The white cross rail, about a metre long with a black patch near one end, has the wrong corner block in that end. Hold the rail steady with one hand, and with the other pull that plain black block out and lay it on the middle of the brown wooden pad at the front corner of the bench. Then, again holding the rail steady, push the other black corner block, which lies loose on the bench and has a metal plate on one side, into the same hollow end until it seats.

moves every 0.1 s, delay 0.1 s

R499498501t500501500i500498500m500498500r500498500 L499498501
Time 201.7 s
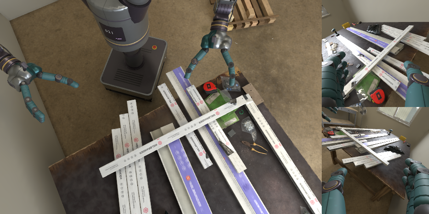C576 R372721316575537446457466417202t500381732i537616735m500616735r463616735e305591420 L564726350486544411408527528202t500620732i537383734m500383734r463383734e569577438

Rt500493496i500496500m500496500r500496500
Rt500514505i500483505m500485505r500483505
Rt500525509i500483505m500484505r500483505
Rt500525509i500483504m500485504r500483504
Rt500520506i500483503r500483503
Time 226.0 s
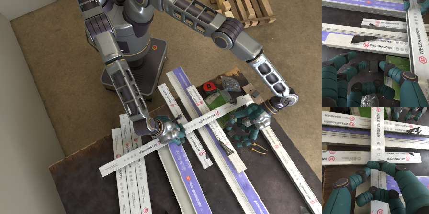C576 R527776286550586507544481413053t500469734i537487713m500550735r463465656e435666377 L612786287446574460440500580041t500529732i537422735m500459735r463535656e574678383

Rm500489498 L502501497
Rm500488498 L501499497
Rm500488498 L501499498
Rm500489498 L500499499
Rm500489498 L499501501
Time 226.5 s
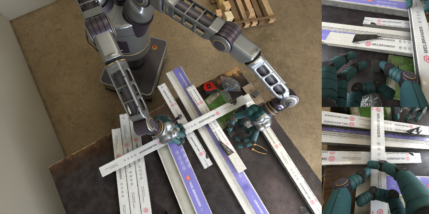C576 R527776286550586507544481412053t500469734i537487713m500550735r463465656e435666377 L614787285447574460440500580041t500529732i537422735m500459735r463535656e575685383

Rm500489498 L497502503
Rm500489498 L497502503
Rm500489498 L498501502
Rm500488498
Rm500488498 L498499501
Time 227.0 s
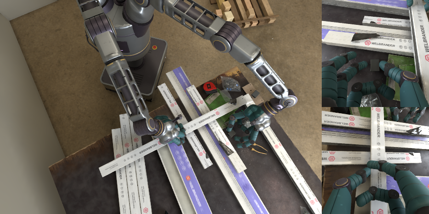C576 R527776286550586507544481412053t500469734i537487713m500550735r463465656e435666377 L614789286447574460440500580041t500529732i537422735m500459735r463535656e575684383

Rm500488498
Rm500489498
Rm500489498
Rm500489498
Rm500489498 L499499502
Rm500489498
Rm500489498
Rm500488498 L498500501
Rm500488498
Rm500488498
Rm500489498 Lm500504501
Rm500489498
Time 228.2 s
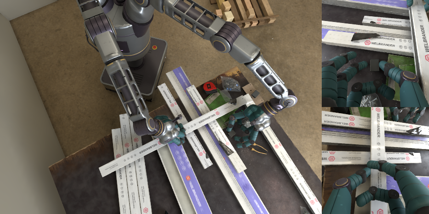C576 R527776286550586507544481413053t500469734i537487713m500550735r463465656e435666377 L614789286447574460440500580040t500528732i537422735m500459735r463535656e575685383

Rm500489498 Lt500501500m500504501
Rm500489498 Lm500505501
Rm500489498 Lt500502500m500506500
Rm500489498 L499499501t500502501m500507500
Rm500488498 Lm500507499
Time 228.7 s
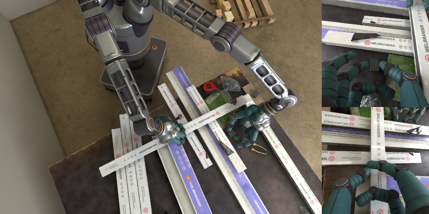C576 R527776286550586507544481412053t500469734i537487713m500550735r463465656e435666377 L614789286446574460440500580033t500528731i537422735m500468736r463535656e575685383

Rm500488498 Lm500507499
Rm500488498 Lt500502502m500507499
Rm500489498 Lm500507499
Rm500489498 Lt500501501m500508499
Rm500489498 Lm500509498
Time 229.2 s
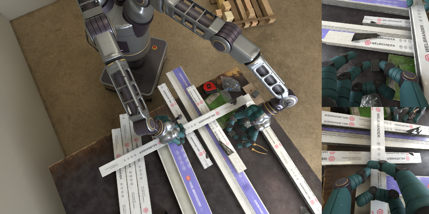C576 R527776286550586507544481412053t500469734i537487713m500550735r463465656e435666377 L614788286447574460440500580028t500530733i537422735m500473736r463535656e575685383

Rm500489498 Lt500499499m500510497
Rm500489498 Lt500497498
Rm500489498 L498497501t500496497
Rm500489498 L498490501t500494496
Rm500489498 L498484501t500493497
Rm500488498 L498481501t500491497
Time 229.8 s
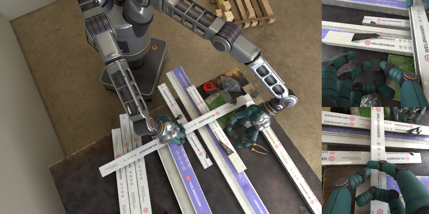C576 R527776286550586507544481412053t500469734i537487713m500550735r463465656e435666377 L614787286447574459440500580026t500530731i537422735m500475735r463535656e574681383

Rm500488498 L499480502t500490498
Rm500488498 L499477502t500490499
Rm500489498 L499476501
Rm500489498 L498479501
Rm500489498 L498486501
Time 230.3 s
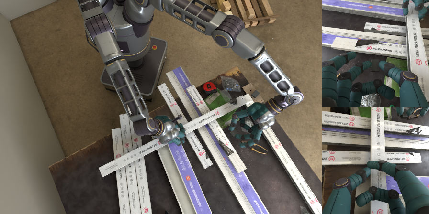C576 R527776286550586507544481413053t500469734i537487713m500550735r463465656e435666377 L614777286447574459439500579026t500528732i537422735m500473736r463535656e574674383

Rm500489498 L498493501
Rm500489498
Rm500488498
Rm500488498 L499498501
Rm500488498 L501492504
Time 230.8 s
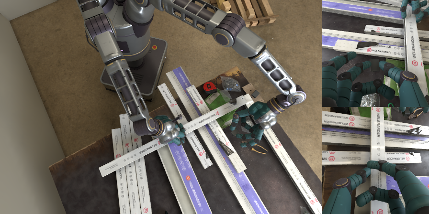C576 R527776286550586507544481412053t500469734i537487713m500550735r463465656e435666377 L614774286447574460440500580026t500527732i537422735m500473736r463535656e573672383

Rm500489498 L504483510
Rm500489498 L509475521e507487512
R496509500m500489498 L512473532
R496509500m500489498 L513479542
Rm500489498 L511490550500499501500
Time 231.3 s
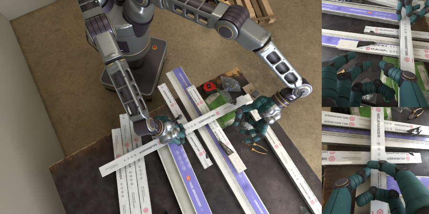C576 R527776286550586507545481413053t500469734i537487713m500550735r463465656e435666376 L617766294447574459439501579026t500527732i537422735m500473736r463535656e575662388

Rm500488498 L510498555
Rm500488498 L511500557e509487524
Rm500488498 L511500556501500500500e510490523
R495509499m500488498 L511500556e510493521
Rm500488498 L511500555502500501500e508496519
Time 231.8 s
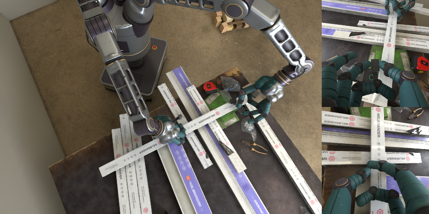C576 R527776286550586507545481413053t500469734i537487713m500550735r463465656e435666376 L623764324449574457437502578026t500527732i537422735m500473736r463535656e578645403

Rm500488498 L511500556502500501500e509498519
Rm500489498 L511500556e509500519
Rm500489498 L511500556501500501500e510502519
Rm500489498 L511500555e509503519
Rm500489498 L511501555501500501500e510505520
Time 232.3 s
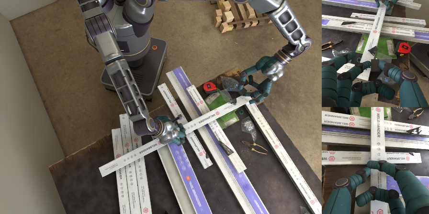C576 R527776286550586507544481413053t500469734i537487713m500550735r463465656e435666376 L629764351449574456436501577026t500527732i537422735m500473736r463535656e580640413

Rm500488498 L511507553
Rm500488498 L510516551501500501500
Rm500488498 L508527542
Rm500489498 L506534531501500500500
Rm500489498 L504532521
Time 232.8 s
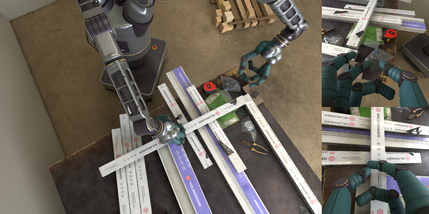C576 R527776286550586506544481412053t500469734i537487713m500550735r463465656e435667376 L634771378449573456435501576026t500527732i537422735m500473736r463535656e585644423

Rm500489498 L503525514e510522506
Rm500489498 L501518508
Rm500489498 L500514504
Rm500488498 L499512501
Rm500488498 L499511500
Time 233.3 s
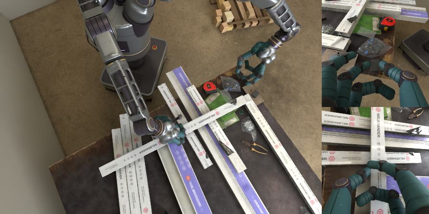C576 R527776286550586507544481413053t500469734i537487713m500550735r463465656e435666376 L635785385448573456435500576026t500527732i537422735m500473736r463535656e590653425

Rm500488498 L499508500
R496509500m500489498
Rm500489498 Lt500502500m500506498
Rm500489498 L500502501t500503499m500508497
Rm500488498 Lt500504499m500503498
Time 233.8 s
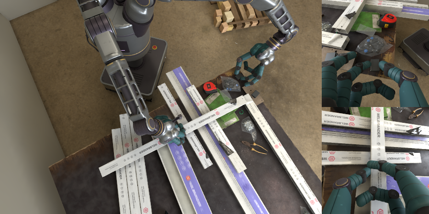C576 R527776286550586506544481413053t500470734i537487713m500550735r463465656e435666376 L635788385448574456435500576026t500527732i537422735m500473736r463535656e591656425

Rm500488498 Lt500503499m500496499
Rm500488498 L499501502m500496499
R495509499m500488498 Lt500501501m500495500
Rm500488498 Lt500500503m500493501
Rm500488498 Lt500497503m500492501
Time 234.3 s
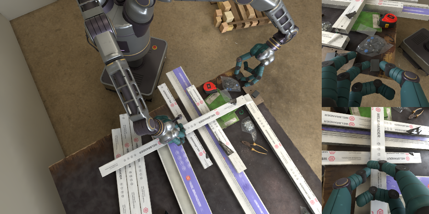C576 R527776286550586506544481413053t500469734i537487713m500550735r463465656e435666376 L635788384448574456435500576032t500529731i537422735m500469735r463535656e591656425

Rm500488498 Lt500496502m500492501
Rm500488498 Lt500496502
R496509500m500489498 Lt500498501
Rm500489498 Lt500500499
Rm500488498 Lt500503498
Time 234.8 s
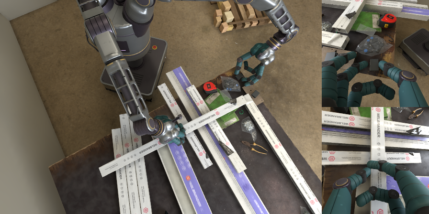C576 R527776287550586506544480413053t500470734i537487713m500550735r463465656e435666376 L635788385448574457435499576038t500526734i537422735m500461736r463535656e591656425

Rm500488498 Lt500505498
Rm500488498 Lt500505498
Rm500488498 L499501501t500505498
Rm500488498 L499498503499500500500t500504500m500498501
R495509499m500488498 L498494504499500501500t500502501m500497502
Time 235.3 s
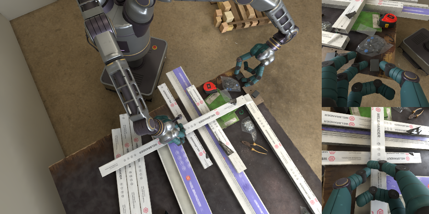C576 R527776286550586506544481413053t500470734i537487713m500550735r463465656e435666376 L635788384448574456435500576042t500531730i537422735m500461736r463535656e591656425

Rm500488498 L499492505498499503500t500498502m500497502
Rm500488498 L501494505495499506500m500499500
Rm500488498 L504499507493498508500t500497501m500500499
R496509500m500488498 L505502507491497509500m500499499
Rm500488498 L504502506492497508500m500499499
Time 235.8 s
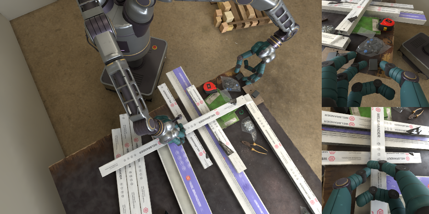C576 R527776286550586506544481413053t500470734i537487713m500550735r463465656e435666376 L636787387444567452434499575044t500530732i537422735m500458737r463535656e593662429

Rm500488498 L502502504494498506500t500499500m500500499
R495509499m500488498 L501504501496499503500m500501499
Rm500488498 L500506500498499501500m500501499
Rm500488498 L499505500
Rm500488498 L500502500m500500499
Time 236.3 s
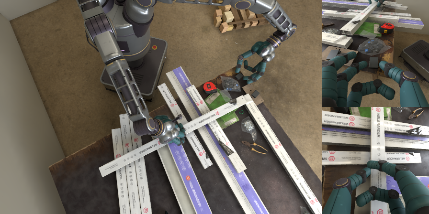C576 R527776286550586506544481413053t500470734i537487713m500550735r463465656e435666376 L637789388440557444432500574042t500529732i537422735m500459735r463535656e597675435

Rm500488498
R496509499m500488498
Rm500488498 L499501501t500499500
Rm500488498 L500500501
Rm500488498 L502498501t500498499
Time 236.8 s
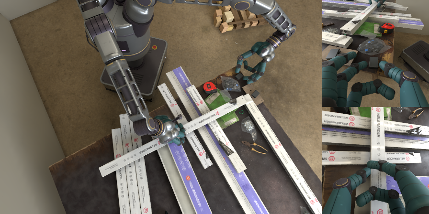C576 R527776286550586506544481413053t500469734i537487713m500550735r463465656e435667376 L637789388439557444432500574042t500529732i537422735m500459735r463535656e597676435

Rm500488498
Rm500488498 L501500501
Rm500488498 Lt500501500
Rm500488498 Lt500501501
Rm500488498 Lt500502501
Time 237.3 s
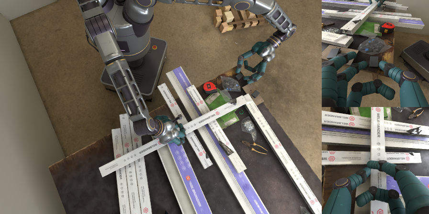C576 R527776286550586507544481413053t500469734i537487713m500550735r463465656e435667376 L638789388440557444432500573041t500528732i537422735m500459735r463535656e597676435

Rm500488498 Lt500503502
Rm500488498 Lm500503500
Rm500488498 Lt500502501m500504501
Rm500488498 L499500501500500500500m500504501
Rm500488498 Lt500502500m500504501
Rm500488498 Lm500505501
Rm500488498 Lt500502499m500506500
Rm500488498 Lm500507500
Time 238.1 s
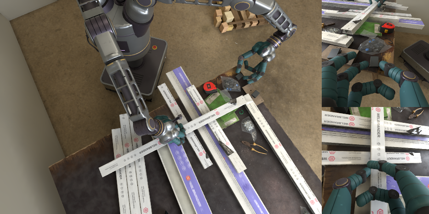C576 R527776286550586507544481413053t500469734i537487713m500550735r463465656e435667376 L638789388440557444432500573035t500529732i537422735m500465736r463535656e597677436

Rm500488498 Lt500501499m500507499
Rm500488498 Lt500501500m500507499
Rm500488498 Lt500500501m500507499
Rm500488498 Lt500499502m500508499
Rm500488498 Lt500498502m500508498
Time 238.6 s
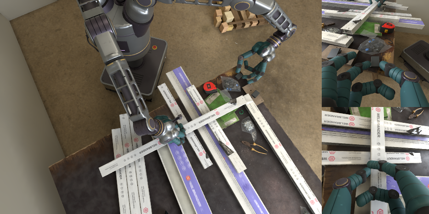C576 R527776286550586507544481413053t500469734i537487713m500550735r463465656e435667376 L638789388440557444432500573028t500529731i537422735m500472736r463535656e597677436

Rm500488498 Lt500497502m500509497
Rm500488498 Lm500510497
Rm500488498 L498496500t500496500
Rm500488498 L498489500t500495498m500510497
Rm500488498 L499482500499500500500t500496497m500510497
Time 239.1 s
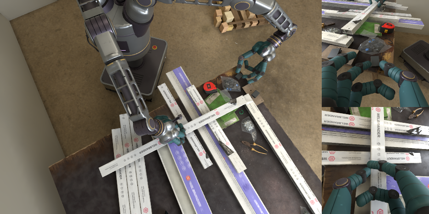C576 R527776286550586507544481413053t500469734i537487713m500550735r463465656e435667376 L638788388440557444432500573027t500530734i537422735m500474736r463535656e597675435

Rm500488498 L500478501t500499497e500493504
Rm500488498 L500478501t500500497e500493504
Rm500488498 L499477501
Rm500488498 L499482500
Rm500488498 L499491501
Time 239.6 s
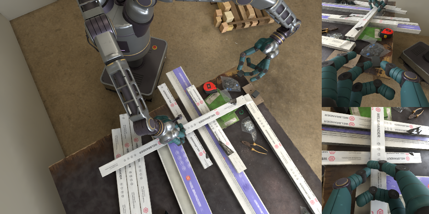C576 R527776286550586507544481413053t500469734i537487713m500550735r463465656e435667376 L639778388440557444432501573028t500533732i537422735m500477735r463535656e596666436

Rm500488498
Rm500488498
Rm500488497
L500497494501501499500
L502495484502502497500
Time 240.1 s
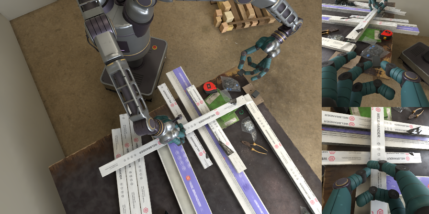C576 R527776286550586507544481413053t500469734i537487713m500550735r463465656e435667376 L639777388440557444432500573028t500533732i537422735m500477735r463535656e596667436

L505493472504503495500
R495509499m500487498 L507492463506504493500
L508491456508505492500
Rm500486498 L509490452508506491500
L509490451508506490500e490507469
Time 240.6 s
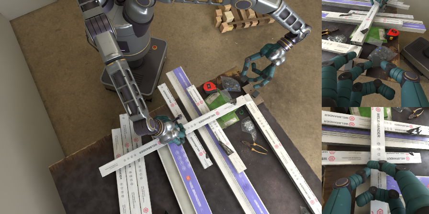C576 R527776286550586506544481413052t500469734i537487713m500550735r463465656e435666376 L642775373442566453437499578028t500533732i537422735m500477735r463535656e593665425

R496509500 L508491454507505490500e492509473
L506492460505504491500
L504494468504503493500
L499497477503501495500
L495500484
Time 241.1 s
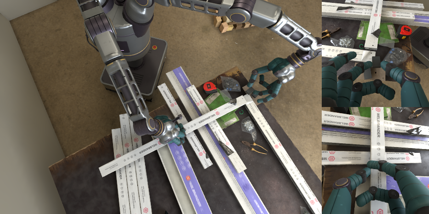C576 R527776286550586506544481413052t500469734i537487713m500550735r463465656e435666376 L647771350449580469445497584028t500533732i537422735m500477735r463535656e588670409

L491500489499500499500
L490502492
L491501494
hold
R495509500 L499498501
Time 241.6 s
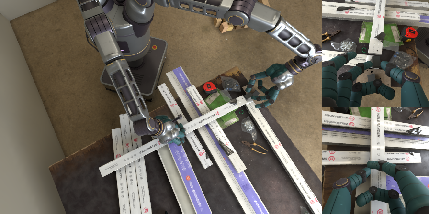C576 R527776286550586506544481413052t500469734i537487713m500550735r463465656e435666376 L643773344450581470445498584028t500533732i537422735m500477735r463535656e586666406

hold
hold
L497498500499499499500
L495498499499497498500
L494498499499497497500
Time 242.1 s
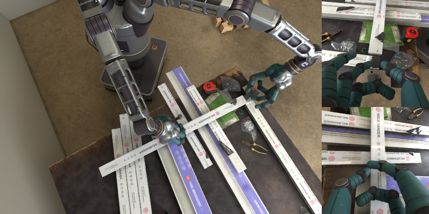C576 R527776286550586506544481413052t500469734i537487713m500550735r463465656e435666376 L643773344450581469445498583028t500533732i537422735m500477735r463535656e586665406

L495498500
L496498500
L497498500
L497497500
L498496502
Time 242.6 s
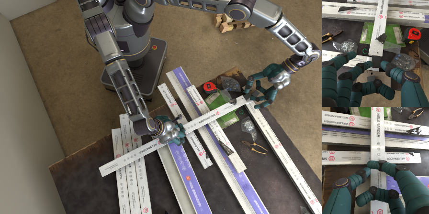C576 R527776286550586506544481413052t500469734i537487713m500550735r463465656e435666376 L641773343453582467443501582028t500533732i537422735m500477735r463535656e583657405

L498495503500501501500
L499496503499501502500
L499498502498500502500
L499499502498500503500
L499500500497500504500
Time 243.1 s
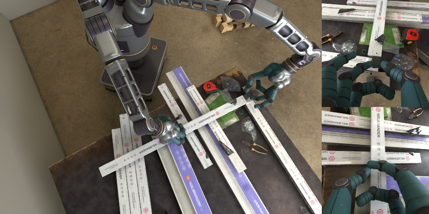C576 R527776286550586506544480413052t500469734i537487713m500550735r463465656e435666376 L641772344451580466443501582028t500533732i537422735m500477735r463535656e585659406

L499502499496500505500
L499503500495501507500
L498503501495501507500
L498503501496501506500
L497500500
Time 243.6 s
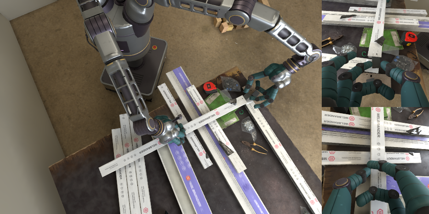C576 R527776286550586506544480413052t500469734i537487713m500550735r463465656e435666376 L641774344443573462444500583028t500534732i537422735m500478735r463535656e589674410

hold
hold
hold
L499498501500500499500
R496509500 L499497502
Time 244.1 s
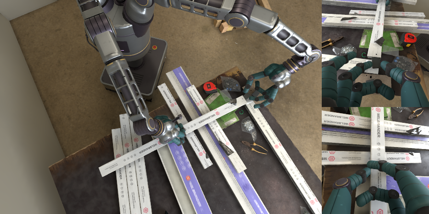C576 R527776286550586506544480413052t500469734i537487713m500550735r463465656e435666376 L641774344442571461444500583028t500534732i537422735m500478735r463535656e590675410

L499496503501500499500
L499497503
L497499502500500500500
L496500501499500501500
L497501499498500502500
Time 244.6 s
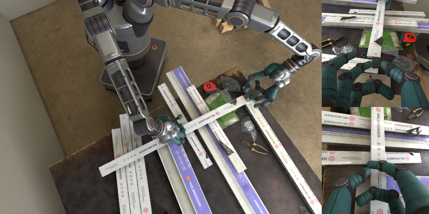C576 R527776286550586506544481413052t500469734i537487713m500550735r463465656e435666376 L640774344442572461444500583028t500534732i537422735m500478735r463535656e589673410

L497501499497500503500
L496501499497501504500
L496501499498501503500
L496500499
hold
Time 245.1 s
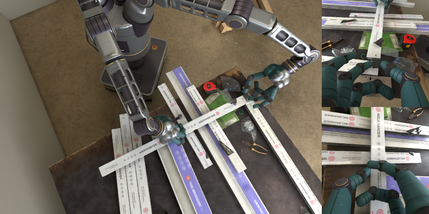C576 R527776286550586506544481413052t500469734i537487713m500550735r463465656e435666376 L639775343438568459445501584028t500534732i537422735m500478735r463535656e591681412

hold
hold
L497499499499500501500
L495500498499501501500
L494500497499501501500
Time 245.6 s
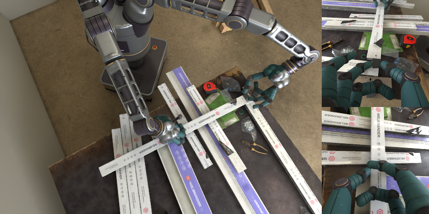C576 R527776286550586506544481413052t500469734i537487713m500550735r463465656e435666376 L639775343438567459445501584028t500534732i537422735m500478735r463535656e591682412

L493499497499501501500
L494499498499501501500
L495499498499501501500
L496499499
hold
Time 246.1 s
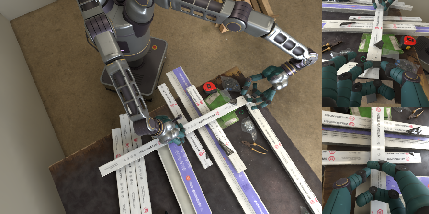C576 R527776286550586506544481413052t500469734i537487713m500550735r463465656e435666376 L637775341436565460447501585028t500533732i537422735m500478735r463535656e591685411

L497498501
hold
hold
Lt500510500m500499500
Lt500508499
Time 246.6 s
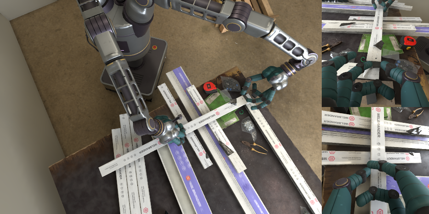C576 R527776286550586506544481413052t500469734i537487713m500550735r463465656e435666376 L637776341436565459447501585028t500534732i537422735m500477735r463535656e591685411

Lt500508499m500498500
Lt500510500
Lt500512500m500498499
Lt500509501m500499499
hold
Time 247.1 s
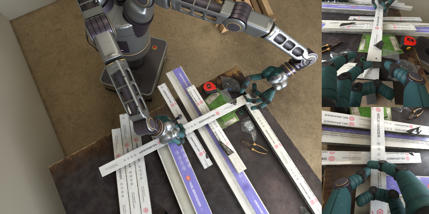C576 R527776286550586506544481413052t500469734i537487713m500550735r463465656e435666376 L637776341436565459447501585046t500550731i537422735m500476734r463535656e591685411

Lm500501501
Lm500503501
Lm500504501
Lm500504501
Lm500503500
Lm500501499
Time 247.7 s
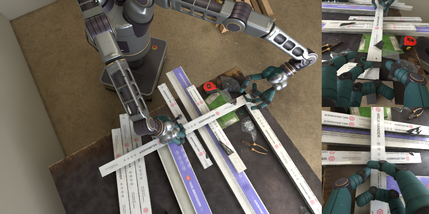C576 R527776286550586506544481413052t500469734i537487713m500550735r463465656e435666376 L637776341436565459447501585045t500551732i537422735m500478735r463535656e591685411

Lm500498499
Lm500496499
L497498502m500496499
Lm500496500
Lm500497500
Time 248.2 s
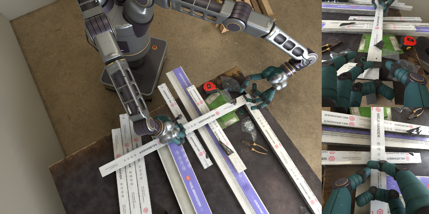C576 R527776286550586506545481413052t500469734i537487713m500550735r463465656e435666376 L636776341436565459447501585047t500551732i537422735m500476734r463535656e591684411

Lm500499501
Lm500502501
L499498500m500504501
L501498499500498500500m500505501
L503499500500496500500m500505500
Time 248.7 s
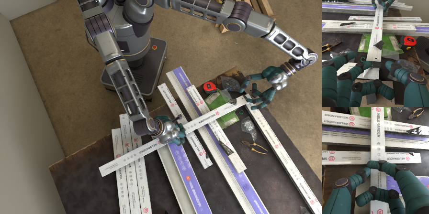C576 R527776286550586506544481413052t500469734i537487713m500550735r463465656e435666376 L637776341436565459446501584046t500551732i537422735m500477735r463535656e591684411

L505500503499495501500m500501499
L506502506499494501500m500499499
L506504509499492501500
L503502512499493501500m500498500
L499501518500495501500e503487512
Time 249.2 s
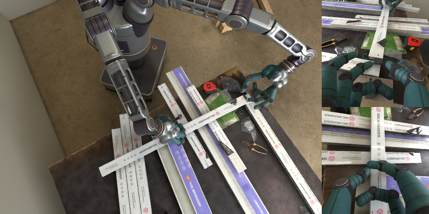C576 R527776286550586506545481413052t500469734i537487713m500550735r463465656e435666376 L640777343440563452438500578045t500551732i537422735m500478735r463535656e592682414

L495501518
L493500515
L491499508
R495509499 L490498502
L490498498m500502499
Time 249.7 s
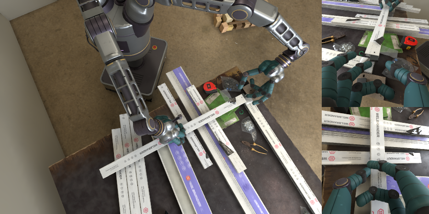C576 R527776286550586507545481413052t500469734i537487713m500550735r463465656e435666376 L637778349441563449435500576047t500551732i537422735m500476735r463535656e592670417

L491498497m500503499
L491499497m500504499
R496509500 L491499497m500504499
L493498498
hold
